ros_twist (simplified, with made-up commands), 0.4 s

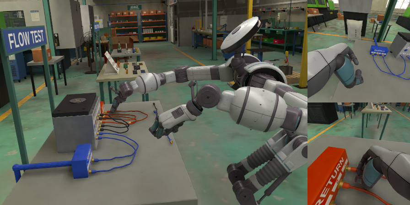R 999 -418 6, 48 15 -86, 10 -99 -11, 0, tips 25 46 133, 29 66 136, 9 56 79. L 568 546 222, 29 -48 -82, -85 -53 1, 9, tips 24 -37 133, 26 -80 135, 8 -54 93. Base. Camera 516 1609 667, 8 -96 -28, -100 -6 -5

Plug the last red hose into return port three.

right_twist: {linear: {x: 0.003, y: 0.000, z: -0.009}, angular: {x: 0.00, y: 0.00, z: 0.00}}
right_gripper: {position: 0.000}
right_thumb: {thumb_x: 0.002, thumb_y: 0.005, thumb_z: -0.003}
right_index: {index_x: 0.002, index_y: -0.003, index_z: -0.003}
right_middle: {middle_x: 0.000, middle_y: 0.000, middle_z: 0.000}
left_twist: {linear: {x: 0.000, y: 0.000, z: 0.000}, angular: {x: 0.00, y: 0.00, z: 0.00}}
left_gripper: {position: 0.009}
left_thumb: {thumb_x: 0.000, thumb_y: 0.000, thumb_z: 0.000}
left_index: {index_x: 0.000, index_y: 0.000, index_z: 0.000}
left_middle: {middle_x: 0.000, middle_y: 0.000, middle_z: 0.000}
cmd_vel: {linear: {x: 0.000, y: 0.000}, angular: {z: 0.000}}
